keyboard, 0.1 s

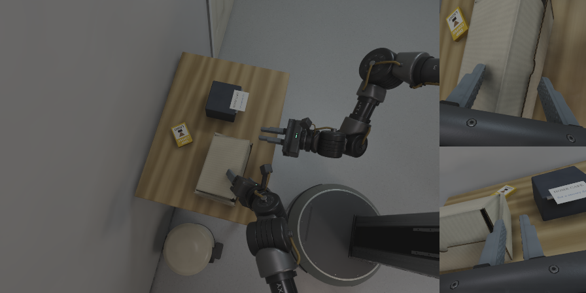R 124 830 289, -92 28 26, 27 1 96, 20. L 44 836 145, -30 78 55, 83 50 -25, 70. Base. Camera 953, -2 96 28, 100 2 0

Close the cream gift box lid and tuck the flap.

L> d2 f3
